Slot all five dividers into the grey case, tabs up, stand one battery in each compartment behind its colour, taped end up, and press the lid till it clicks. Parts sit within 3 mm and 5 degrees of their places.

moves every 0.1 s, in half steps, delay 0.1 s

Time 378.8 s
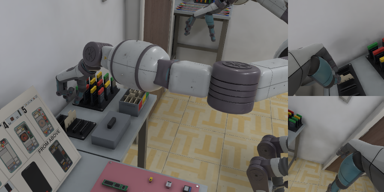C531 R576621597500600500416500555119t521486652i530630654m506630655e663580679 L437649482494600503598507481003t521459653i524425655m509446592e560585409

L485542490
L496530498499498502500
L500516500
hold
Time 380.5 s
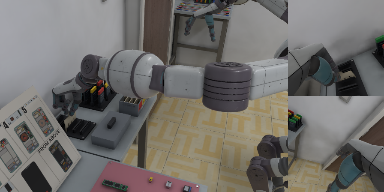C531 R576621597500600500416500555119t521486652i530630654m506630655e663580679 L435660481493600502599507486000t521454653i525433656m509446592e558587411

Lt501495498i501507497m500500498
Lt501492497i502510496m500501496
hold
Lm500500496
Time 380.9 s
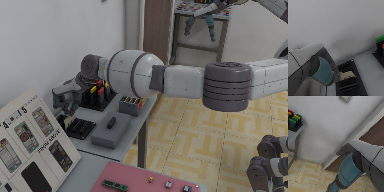C531 R576621597500600500416500555119t521486652i530630654m506630655e663580679 L435660481493600502599507486000t522453653i525434655m509446590e558587411

Li501509497m500500496
L500498500m500500496
L500484500m500500496
L500464500500502500500
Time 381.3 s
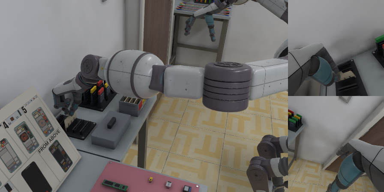C531 R576621597500600500416500555119t521486652i530630654m506630655e663580679 L435660481493600502599507486000t521453653i525434655m509446585e558587411

L500440500500510500500m500500496
L502422501500522500500
L504410502500530500500
L508408506500534500500m500498498
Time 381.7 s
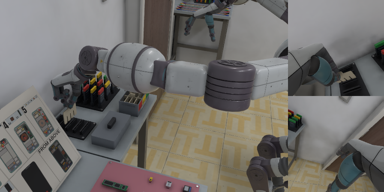C531 R576621597500600500416500555119t521486652i530630654m506630655e663580679 L435649481493600502597507478000t521453653i525434655m509446581e559585409

L522432518501536498500
L541462533501538498500
L552486543500538500500
L558496549500536500500
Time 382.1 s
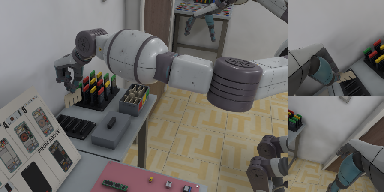C531 R576621597500600500416500555119t521486652i530630654m506630655e663580679 L440635485494600504588508454000t521453653i525434655m509444579e561584407

L563502552501536498500
L563502552502538496500
L561502551501538498500e504514493
L562502554501538498500e498512499
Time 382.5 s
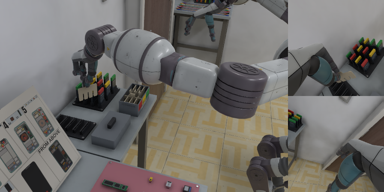C531 R576621597500600500416500555119t521486652i530630654m506630655e663580679 L454634497494600505570508429000t521453653i525434655m509444579e563587404

L563504552501536498500
L563500552501536498500
L563500552501538498500
L562500554502538496500
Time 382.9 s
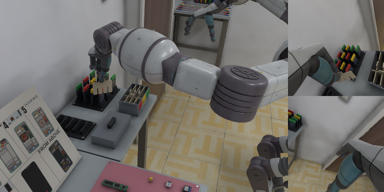C531 R576621597500600500416500555119t521486652i530630654m506630655e663581679 L466634506495600506552508415000t521453653i525434655m509444579e564588404

L560502553500538496500
L560504553499538497500
L562504554501538498500
L563502552501536498500
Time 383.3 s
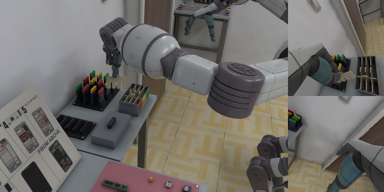C531 R576621597500600500416500555119t521486652i530630654m506630655e663580679 L480634518498600507524507403000t521453653i525434655m509444579e561586407

L563502552501536498500
L562504554499536497500
L556514548499534497500e479498527
L548522542499530497500
